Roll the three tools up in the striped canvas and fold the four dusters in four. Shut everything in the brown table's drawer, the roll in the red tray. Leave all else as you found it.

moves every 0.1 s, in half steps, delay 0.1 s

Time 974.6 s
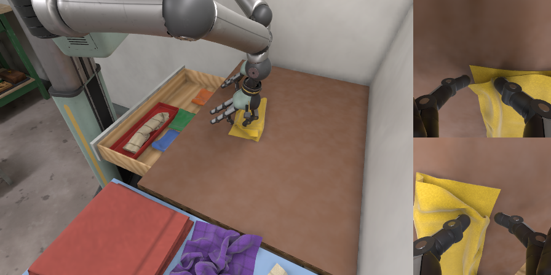C544 R525646418486598511401485503030t500475645i523597634m500523646r477600631e487537368 L536652470482598489588511454030t500525645i523399631m500477646r477403634e507543527

R495472489501492489500i500504497 L485480512497490488500
R499470488502490491500 L487468507497488490500
R500472485500492492500 L487464505498486492500r500496496
R503476487500492494500i500504496 L493466504498486494500
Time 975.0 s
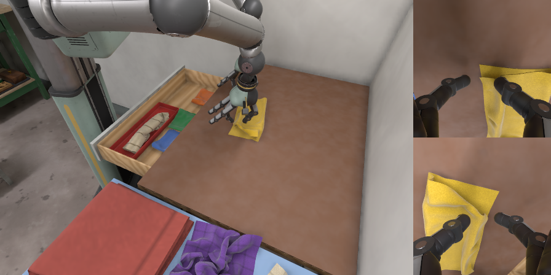C544 R524641416493599510400494498030t500475645i523598633m500523646r477600631e483533362 L533648472492599486591502460030t500525645i523399631m500477646r477401632e504541538

R503480489501492498500 L497472503499486498500r500496497
R506482490501492498500i500504497 L498476499500484500500
R506484490499492498500 L498476499500484500500
R506484490500490500500 L498476499500484500500r500499499
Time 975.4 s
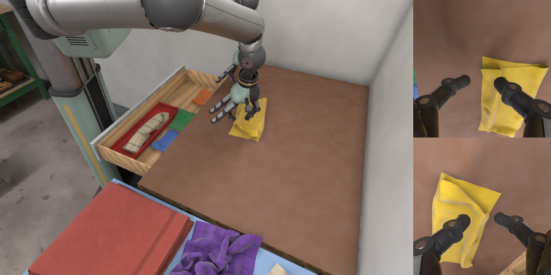C544 R526636413496599511400497492030t500475645i523599632m500523646r477600631e482529359 L532642472496599485595499470030t500525645i523399631m500477646r477399630e503538542

R506484490502490499500i500501499 L497478497500484500500
R506486490501492498500 L497480497500484500500
R508488492501492498500 L497482497500484500500
R510490491501492498500 L497482495500484500500
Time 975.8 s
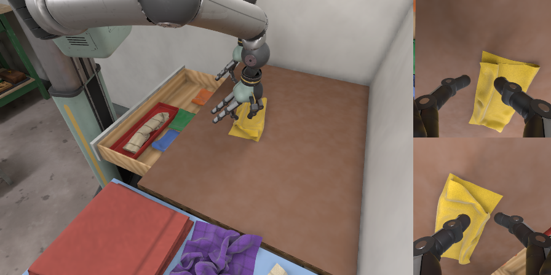C544 R528633411497599511401498485030t500475645i523603629m500523646r477600631e481527358 L532637472498599484598499482030t500525645i523399631m500477646r477398629e502537544

R510492491499492498500 L498484492500486500500
R507494494499494498500 L498488494500488500500
R505496497500496500500 L497492497500490500500
L498494499
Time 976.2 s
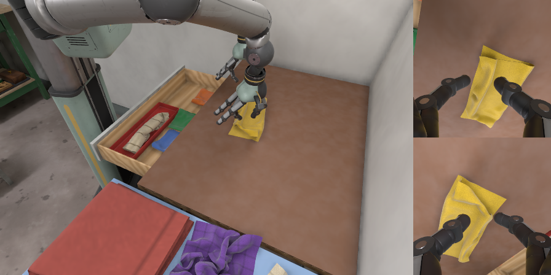C544 R530632410497599511402500479030t500475645i523602629m500523646r477600631e481526358 L532634470500599484600499493030t500525645i523399631m500477646r477398629e502536544

hold
hold
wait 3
L499500498
hold
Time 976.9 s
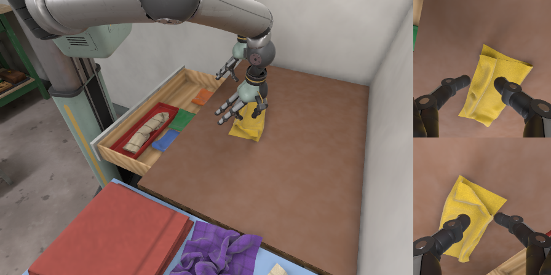C544 R531632409497599511402499479030t500475645i523602629m500523646r477600631e481526359 L532634470500599484600499496030t500525645i523399631m500477646r477398629e502536544

hold
L498498501
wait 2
R495498495 L499498496 B500500502
R493498489502502499500 L499498488500502500500 B500500505
R492498484502504499500 L499498482500504500500 B500500509
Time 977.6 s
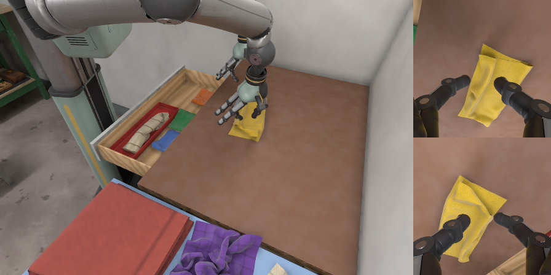C544 R530632409497599511402499479030t500475645i523602629m500523646r477600631e481526358 L533634470500599484600499496030t500525645i523399631m500477646r477398629e502536543

R488498476500504500500 L498498476500506500500 B500500512
R486498471498506501500 L499498471500506500500 B500500515
R486498469500508500500 L500498467500506500500 B500500517
R483498465500508500500e483496475 L499500463500508500500e510496460 B500500519
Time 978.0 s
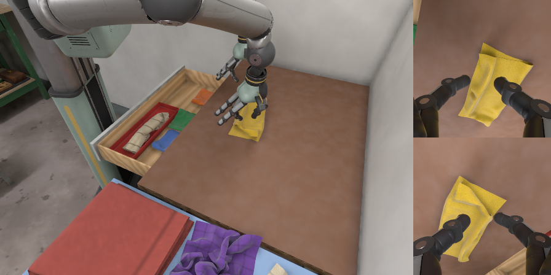C544 R530632409497599512402499479030t500475645i523602629m500523646r477600631e482526357 L533634469500599484600500495030t500525645i523399631m500477646r477398629e501536542

R480498462500508500500e483494473 L500500461500508500500 B500500521
R481498459500508500500 L500498459500508500500 B500500522
R481498459500508500500 L500498459500508500500 B500500522
R482500461500508500500 L500498461499510498500 B500500521
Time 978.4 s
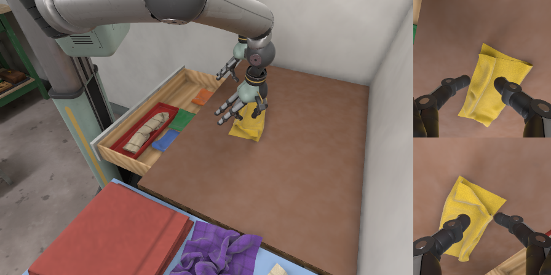C544 R530631409497599512402500479030t500475645i523602629m500523646r477600631e484525355 L533634469499599484600500496030t500525645i523399631m500477646r477398629e498535540

R483498465500508500500 L501496463499508498500 B500500520
R483498467500508500500 L500498467500506500500 B500500518
R484498471498506501500 L499498471500506500500 B500500516
R488498476498506501500 L500498475500506500500 B500500513
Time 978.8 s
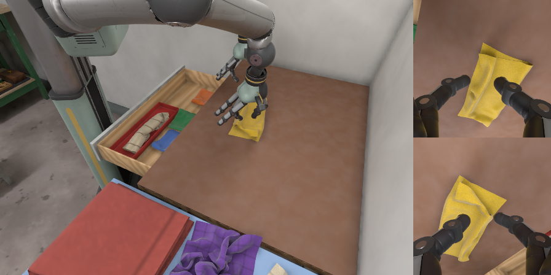C544 R530632409497599512402500479030t500475645i523602629m500523646r477600631e485525353 L533634469500599485600500496030t500525645i523399631m500477646r477398629e495535539

R492498484 L499498482500504500500 B500500510
R493498489500502500500 L497498490 B500500507
L497498497
hold
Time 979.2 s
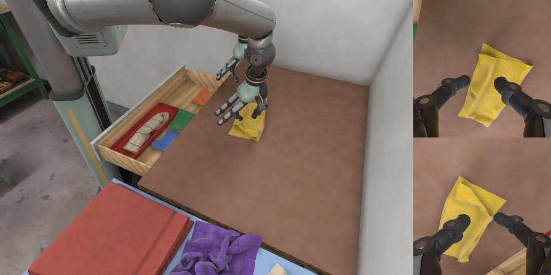C544 R530632409497599512402499478030t500475645i523602629m500523646r477600631e487526353 L533634469499599485600500496030t500525645i523399631m500477646r477398629e494535538

R498498501
hold
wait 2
R503498503500496500500t500497500m500503500 L496498499500494500500t500503500m500497500
R510498506500490500500t500493500m500506500e511512510 L494498493500488500500t500507500m500493500
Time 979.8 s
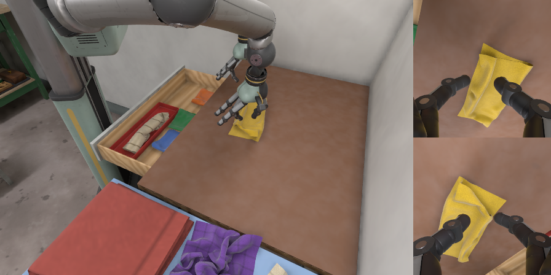C544 R530632409497599512402499478030t500475645i523602629m500523646r477600631e487526353 L533634469500599485600500496030t500525645i523399631m500477646r477398629e494536538

R518498508502484499500m500506500e514520513 L491500490498482501500
R523500509502480501500 L490500486498478499500
R525500510502480501500 L490500486499476498500
R524498512502480499500m500501500 L490498486500476500500
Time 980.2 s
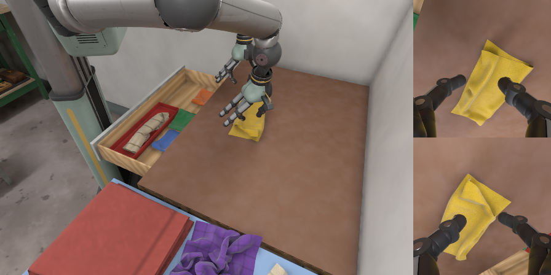C544 R534632410495599512405499468041t500470645i523602629m500529646r477600631e489528355 L532634467502599484600500509042t500530645i523399631m500471647r477398629e494537538

R522500513502478499500 L488498485498474501500
R521500511502478501500 L490498484498474499500
R520500513502480501500 L490500484499476498500
R517500516502480499500 L490500484500476500500
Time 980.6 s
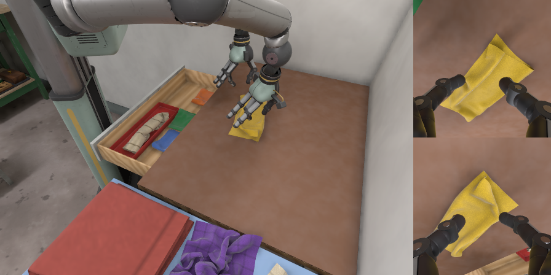C544 R540632412492599513412499453043t500469645i523602629m500530646r477600631e492528361 L530634463505599484596500528043t500531645i523399631m500470647r477398629e494539537

R515500517502480499500 L490500484498476501500
R513500517502480499500 L490500484498476499500
R510502522502480499500 L490500484499474498500
R510502524500480500500 L491498482500474500500
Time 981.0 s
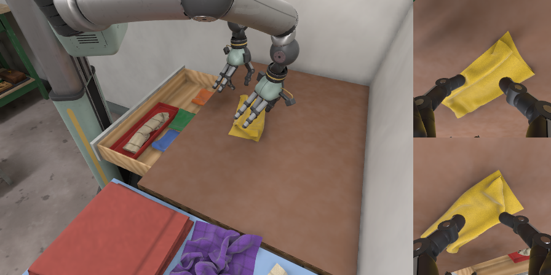C544 R544633416490599513420500440043t500469645i523602629m500530646r477600631e495528367 L528634459508598485589500546043t500531645i523399631m500470647r477398629e495541535

R510502524500480500500 L491500480500476500500
R511500526500482500500 L490502478500476500500
R511500528500482500500e516518539 L490502476500474500500
R512502530500480500500 L490502478500474500500
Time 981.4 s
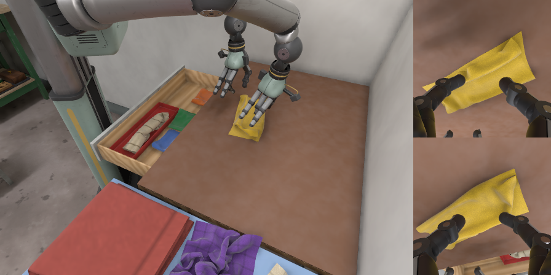C544 R547633421488598512430500428043t500469645i523602629m500530646r477600631e498528375 L527635455511599487578500562043t500531645i523399631m500470647r477398629e495543530

R511504528500480500500 L490502478499476498500
R511504528500482500500 L490504476499476498500
R511504526499482498500 L492506477500476500500
R511506526499480498500 L494506479500474500500
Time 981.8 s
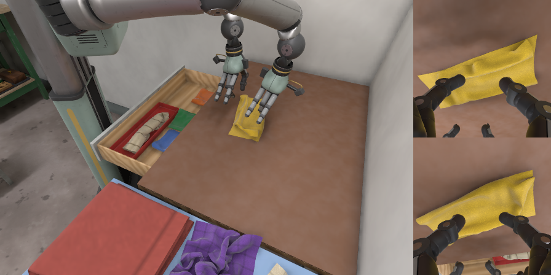C544 R550635427486598510442500419043t500469645i523602629m500530646r477601631e501531383 L525636449513598489565500576044t500531645i523399631m500470647r477398629e496545525

R510506522500480500500e509518543 L495506481500474500500
R507508521500482500500e508526539 L495508483500476500500e499504471
R505510517500482500500 L500510484499476498500e499494471
R502512514500480500500 L503512487499476498500e498490469
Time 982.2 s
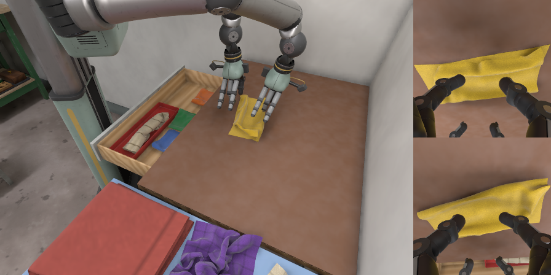C544 R552637432485598508454500411043t500469645i523602629m500530646r477601631e503534392 L524638445515599492549500587044t500531645i523399631m500470647r477398629e496547518

R496520509500484500500e505520528 L506520490500480500500e497504474
R494530508499488498500e505532517 L510528491500484500500e498516476
R489536505500492500500e502540508 L509534496500490500500
R489528505e502530506 L508528498e497520490
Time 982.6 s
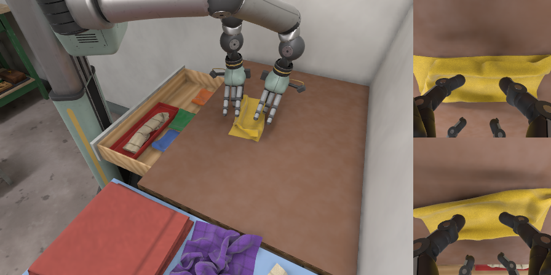C544 R552642434484598506466500406043t500469645i523602629m500530646r477601631e504537396 L526643442516599494535500594044t500531645i523399631m500470647r477398629e496547512

R490516503 L502518499
R496502501 L500502500
hold
hold
